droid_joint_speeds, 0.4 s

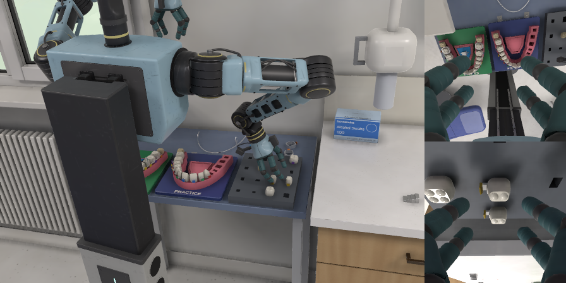R joints 79 59 -126 122 -134 81 -109, 326 -327 73, 6 -44 -90, 99 14 0, 52, tips 18 -33 131, 19 35 131, -19 33 131, -19 -33 131. L joints 116 25 -86 91 -66 104 -20, 432 61 480, 0 0 -100, 0 -100 0, 50, tips 19 33 131, 19 -33 131, -19 -33 131, -19 33 131. Torso joints 854. Base. Camera -851 -679 913, 78 38 -50, 40 -91 -8

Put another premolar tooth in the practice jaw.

[-0.09, -0.07, -0.01, -0.11, -0.04, -0.07, 0.04, 0.66, 0.000, 0.018, 0.000, 0.000, -0.018, 0.000, 0.000, -0.016, 0.000, 0.000, 0.016, 0.000, 0.00, 0.00, 0.00, 0.00, 0.00, 0.00, 0.00, 0.55, 0.000, 0.000, 0.000, 0.000, 0.000, 0.000, 0.000, 0.000, 0.000, 0.000, 0.000, 0.000, 0.000, 0.000, 0.000, 0.000]
